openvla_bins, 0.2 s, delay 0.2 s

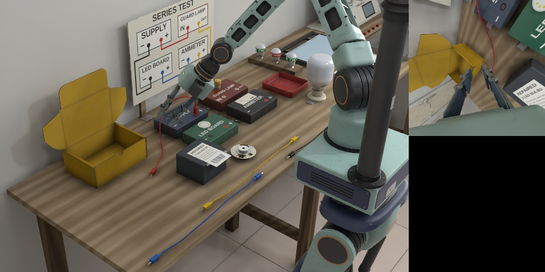R -118 -64 1832, -61 67 42, 79 47 39, 30. Base. Camera 1090, 0 -84 -54

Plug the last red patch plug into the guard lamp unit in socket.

129 131 121 99 128 121 55 128 128 128
